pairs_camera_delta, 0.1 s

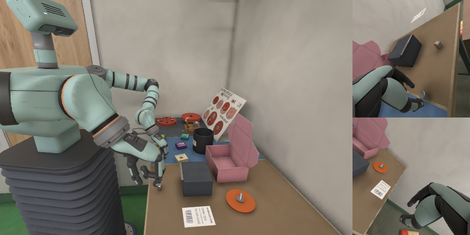R -59 132 339, -1 93 36, 99 4 -10, 11, tips 12 23 104, 13 56 105, 5 37 62. L -73 187 787, 0 93 37, -87 -19 47, 17, tips 12 -19 105, 13 -60 106, 5 -37 62. Base. Camera 509, 0 -93 -36

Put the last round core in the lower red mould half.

R: position x=+0 y=+0 z=+0 grip=+1 thumb thumb_x=+0 thumb_y=+0 thumb_z=+0 index index_x=+0 index_y=+0 index_z=+0 middle middle_x=+0 middle_y=+0 middle_z=+0 | L: position x=+0 y=+2 z=+1 rotation rx=-0.2 ry=+0.0 rz=-0.1 grip=+1 thumb thumb_x=+0 thumb_y=+0 thumb_z=+0 index index_x=+0 index_y=+0 index_z=+0 middle middle_x=+0 middle_y=+0 middle_z=+0 | base forward=+0 left=+0 turn_left=+0.0
